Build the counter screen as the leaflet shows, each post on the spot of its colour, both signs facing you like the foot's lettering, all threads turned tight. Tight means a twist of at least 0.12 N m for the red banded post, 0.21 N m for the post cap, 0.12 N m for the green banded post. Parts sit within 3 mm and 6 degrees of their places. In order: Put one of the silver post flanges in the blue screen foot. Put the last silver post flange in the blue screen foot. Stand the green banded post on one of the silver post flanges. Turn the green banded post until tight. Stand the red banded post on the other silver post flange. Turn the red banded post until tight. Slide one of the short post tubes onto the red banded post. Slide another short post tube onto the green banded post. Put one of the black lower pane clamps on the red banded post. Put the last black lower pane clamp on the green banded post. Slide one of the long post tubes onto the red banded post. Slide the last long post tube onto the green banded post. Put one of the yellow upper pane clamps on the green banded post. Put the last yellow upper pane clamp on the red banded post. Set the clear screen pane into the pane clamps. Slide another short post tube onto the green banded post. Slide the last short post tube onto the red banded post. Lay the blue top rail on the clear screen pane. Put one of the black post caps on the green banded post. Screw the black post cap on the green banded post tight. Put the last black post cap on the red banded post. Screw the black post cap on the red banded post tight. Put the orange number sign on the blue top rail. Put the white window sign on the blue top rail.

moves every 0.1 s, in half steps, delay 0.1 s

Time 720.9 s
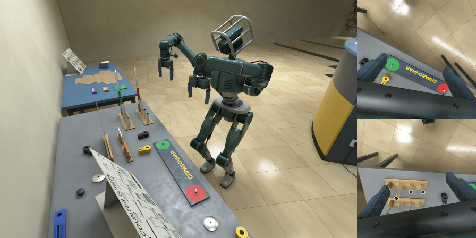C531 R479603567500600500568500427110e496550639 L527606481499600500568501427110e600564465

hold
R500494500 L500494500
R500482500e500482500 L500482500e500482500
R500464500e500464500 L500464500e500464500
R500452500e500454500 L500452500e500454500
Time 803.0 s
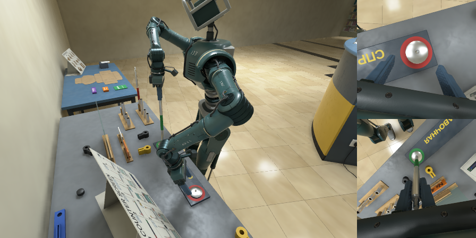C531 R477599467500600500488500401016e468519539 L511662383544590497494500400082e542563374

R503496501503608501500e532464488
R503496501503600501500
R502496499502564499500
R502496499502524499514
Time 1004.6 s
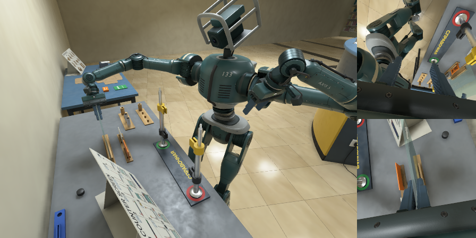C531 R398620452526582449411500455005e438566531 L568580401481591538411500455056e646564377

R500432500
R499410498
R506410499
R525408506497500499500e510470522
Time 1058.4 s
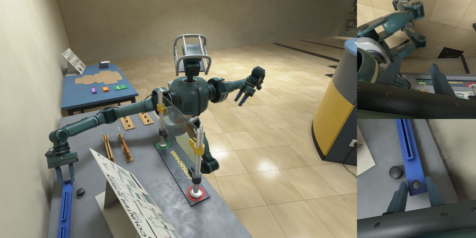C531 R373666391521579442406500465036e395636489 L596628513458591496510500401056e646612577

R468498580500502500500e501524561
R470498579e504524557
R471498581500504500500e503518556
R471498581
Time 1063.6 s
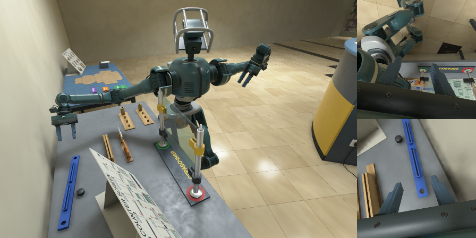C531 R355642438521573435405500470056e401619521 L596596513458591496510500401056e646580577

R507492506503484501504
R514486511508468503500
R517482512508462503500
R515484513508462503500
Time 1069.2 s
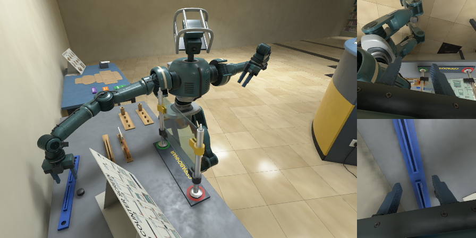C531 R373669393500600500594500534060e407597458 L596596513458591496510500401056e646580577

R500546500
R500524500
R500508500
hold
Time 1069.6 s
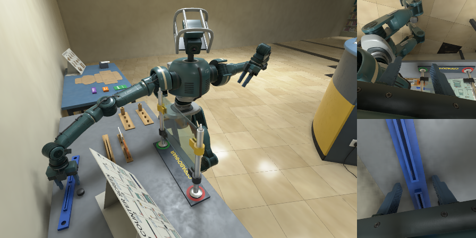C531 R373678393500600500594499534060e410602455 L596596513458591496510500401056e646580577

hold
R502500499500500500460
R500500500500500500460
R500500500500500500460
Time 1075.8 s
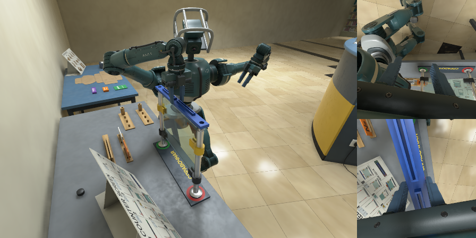C531 R499582426500600500589500546035e430548450 L596596513458591496510500401056e646580577

hold
R502504499500502500500
R501510497
R499512498
R500512500
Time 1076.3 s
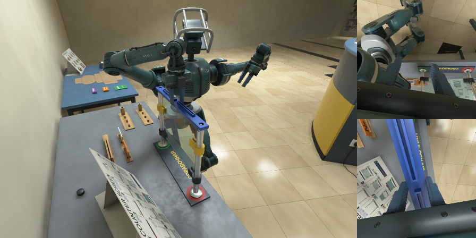C531 R499583425500600500589500545035e430549450 L596596513458591496510500401056e646580577

R501514502
R500514500
R502512499
hold
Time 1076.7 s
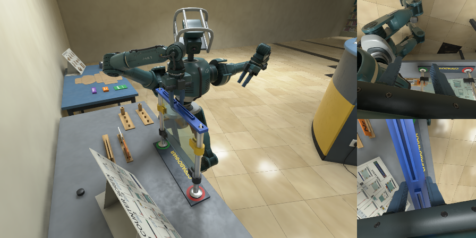C531 R499586425500600500589500545035e430550450 L596596513458591496510500401056e646580577

hold
R502500499499500498525
hold
hold
hold
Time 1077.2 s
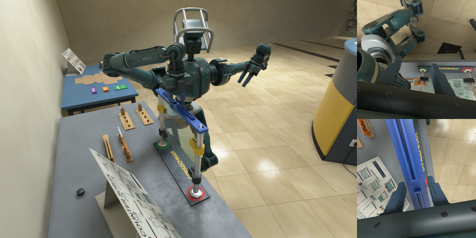C531 R499586425501600500589499545047e429550450 L596596513458591496510500401056e646580577

hold
hold
R500486500
R500460500e510480508
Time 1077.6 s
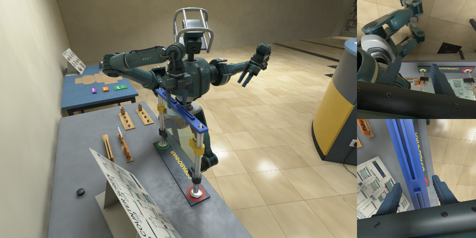C531 R499586425501600499589499545060e429550450 L596596513458591496510500401056e646580577

R500440500e516472510
R501436502e518472510
R477454493500492500500
R436482476500480500500
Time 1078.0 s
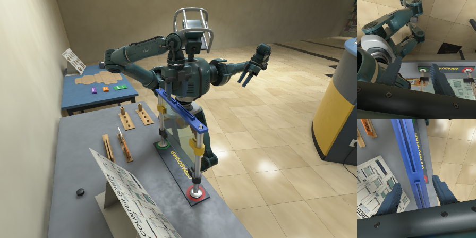C531 R499575425501600499589499545060e432546452 L596596513458591496510500401056e646580577

R407504463500472500500
R399512460500470500500
R401512461500470500496
R402512463500470500500
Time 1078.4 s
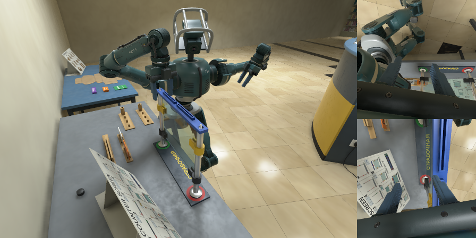C531 R483574419501600499580499560060e423553453 L595596513458591496510500401056e646580577

R402514463500470500500
R401518461498470501500
R403522461498472501500
R404526462500472500500
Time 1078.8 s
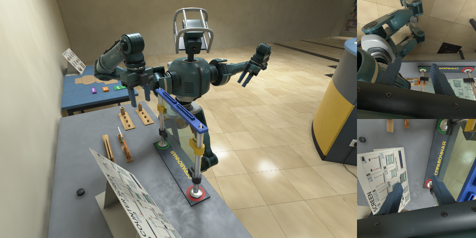C531 R461577411501600500565499576056e415558459 L596596513458591496510500401056e646580577

R404530462500472500500
R405536464498472501500
R407542463499474503500
R409548464498474501500
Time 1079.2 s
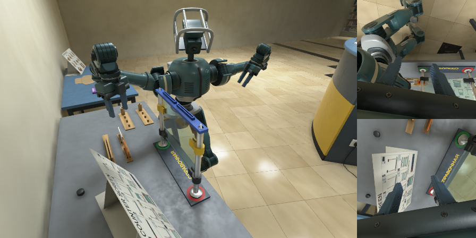C531 R441583403502600500548499588056e410563462 L596596513458591496510500401056e646580577

R413554467500474500500
R415560468500474500500e490544493
R420566468499474503500e493548490
R423574471499474503500e494548492
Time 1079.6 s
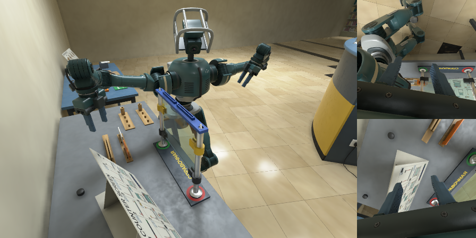C531 R422593395502600500530499595056e407572461 L596596513458591496510500401056e646580577

R429580473498476501500e494542501
R435584477498476501500e495536498
R442586478498478501500
R447592480498478501500
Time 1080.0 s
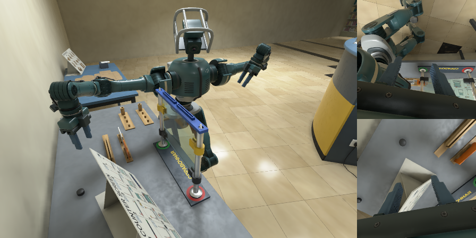C531 R407610389501600500512499599056e406581460 L596596513458591496510500401056e646580577

R453594484498478501500
R458596486498480501500
R464598488498482501500
R468600488498482501500
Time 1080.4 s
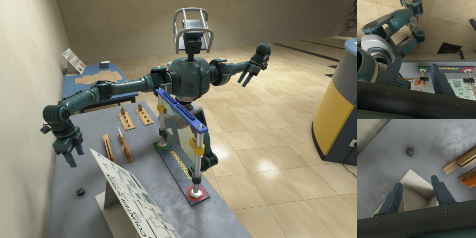C531 R397630386501600501495499600056e406584460 L596596513458591496510500401056e646580577

R474600490498482501500
R476600491496484502500e513522481 Le502500499
R484580494498488501500e510522484
R492542497
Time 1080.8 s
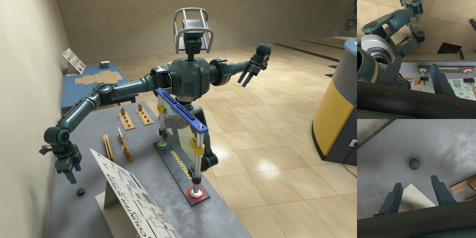C531 R392652383500600500482500598056e408587456 L596596513458591496510500401056e646580577

hold
R502496499498500501500
hold
R500500500
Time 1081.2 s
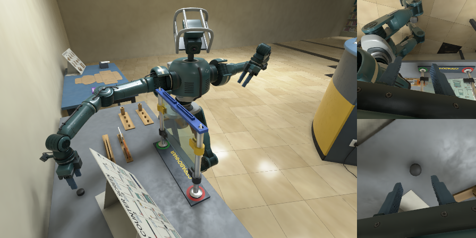C531 R391657383500600500479500598056e409588455 L596596513458591496510500401056e646580577

hold
hold
R497522499500484500500
R494546496500470500500
R496562495500472500500
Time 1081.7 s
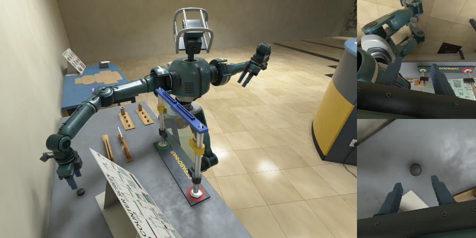C531 R391659383500600500475500597056e410589455 L596596513458591496510500401056e646580577

R497564497500484500500
R497558499
R499544498498498501500
R499524498
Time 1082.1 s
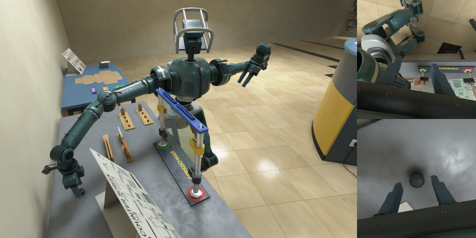C531 R390672382500600501462500593056e414593450 L596596513458591496510500401056e646580577

R500508500
hold
hold
hold
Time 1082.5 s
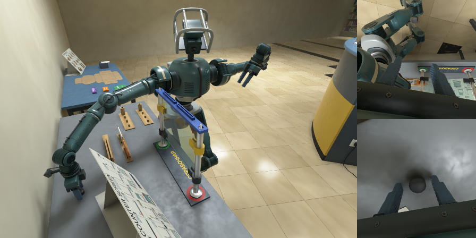C531 R390676382500600500462500592056e415595449 L596596513458591496510500401056e646580577

R500500500500500500460
R500500500500500500460
R500500500500500500460
R500500500500500500460
R500500500500500500463
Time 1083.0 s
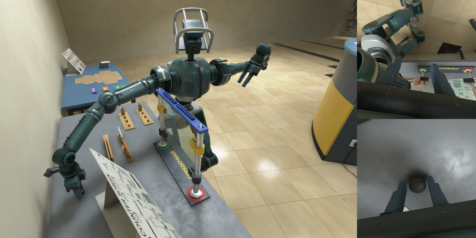C531 R390676382500600500462500592037e415595449 L596596513458591496510500401056e646580577

hold
hold
hold
R500476500 L517500466
R500452500502500499500 L535498431
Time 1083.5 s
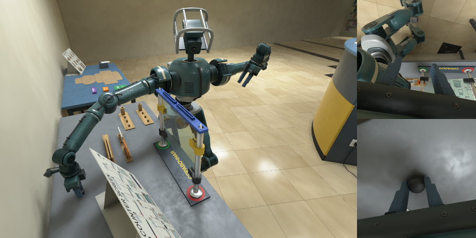C531 R390675382500600500462500592031e415595449 L596596513458591496510500401056e646580577

R500442500 L543500415
R503442501 L543500415e506470440
R506424499 L543500415e502468442
R511404500 L541498420
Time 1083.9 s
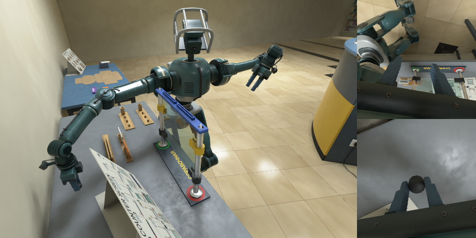C531 R390662382500600500462500592031e411591452 L605596495458590496510501401056e648575566

R514394498 L525500449
R516394497e498474505 L510500482
R520394495501500497500
R525394493
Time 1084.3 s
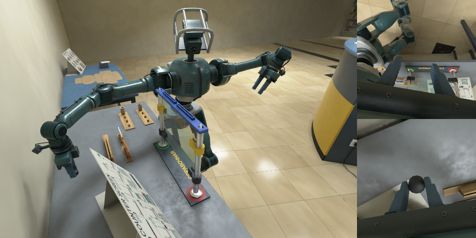C531 R393639382500600500462500592031e408586456 L609596487458591496510500401056e648571558

R530398493
R535398491
R542400490
R550404488
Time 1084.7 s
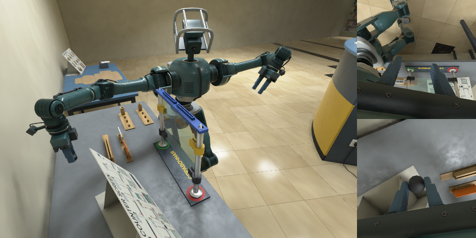C531 R399617380500600499462501593031e411580454 L609596487458591496510500401056e648571558

R562414487e530454475
R574424484
R586440481
R596458479
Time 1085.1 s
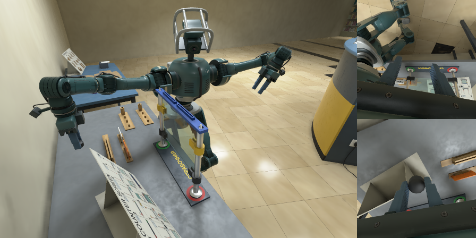C531 R413599378500600500462500593031e417571449 L609596487458591496510500401056e648571558

R602478478
R604494477500498500500
R604508477
R598514480
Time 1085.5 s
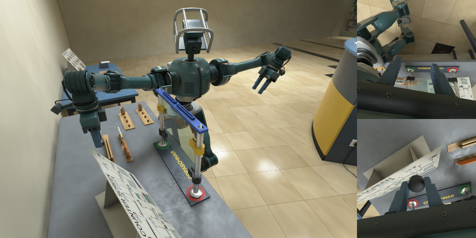C531 R435595373500600500462500592031e425568444 L609596487458591496510500401056e648571558

R562510487e524494485
R523504496e508492494
hold
hold
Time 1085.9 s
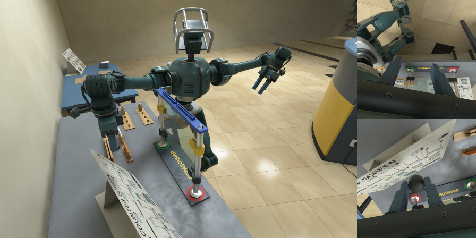C531 R446597371500600500462500592031e430567441 L609596487458591496510500401056e648571558

hold
hold
B500501499
B501502495
B503504489
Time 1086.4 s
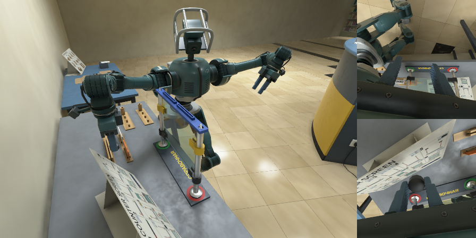C531 R446597371500600500462500592031e430567441 L609596486458591496510500401056e648571558

B505507483
B506509477
B508512472
B510514467
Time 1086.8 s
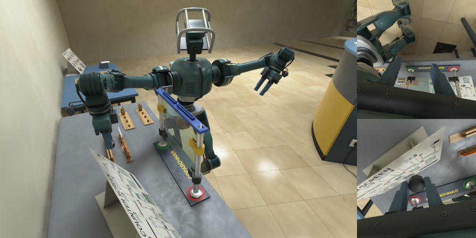C531 R440597375500600500467500594031e428567445 L610596481458591498505500400056e652571551

B511516461
B512517455
B514519451
B516521447
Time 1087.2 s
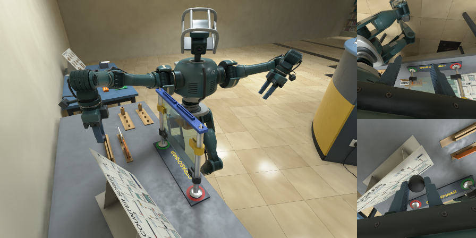C531 R429597384500600500479500598031e426567454 L610596468458591503492500400056e660571534

B517523442
B518525437
B519526433
B521528430
